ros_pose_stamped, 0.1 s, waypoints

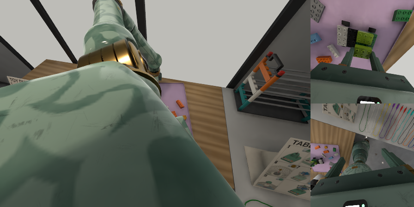R 391 -130 521, 0 0 -100, 0 -100 0, 110. L 211 585 107, 0 0 -100, 29 96 0, 46. Base. Head 73 55. Camera 61 69 687, 17 55 -82, 96 -29 0
right_pose: {position: {x: 0.3907, y: -0.1302, z: 0.5212}, orientation: {x: 1.000, y: 0.000, z: -0.002, w: 0.001}}
right_gripper: {position: 0.1100}
left_pose: {position: {x: 0.2109, y: 0.5849, z: 0.1066}, orientation: {x: 0.147, y: 0.989, z: 0.000, w: 0.001}}
left_gripper: {position: 0.0464}
base: {forward: 0.0000, left: 0.0000, turn_left: 0.000}
head: {pan: 1.277, tilt: 0.962}

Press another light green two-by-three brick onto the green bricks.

right_pose: {position: {x: 0.3909, y: -0.1305, z: 0.5212}, orientation: {x: 1.000, y: 0.000, z: -0.001, w: 0.000}}
left_pose: {position: {x: 0.2080, y: 0.5849, z: 0.0840}, orientation: {x: 0.147, y: 0.989, z: 0.000, w: 0.001}}
left_gripper: {position: 0.0354}
base: {forward: 0.0001, left: -0.0002, turn_left: 0.000}
head: {pan: 1.267, tilt: 0.963}
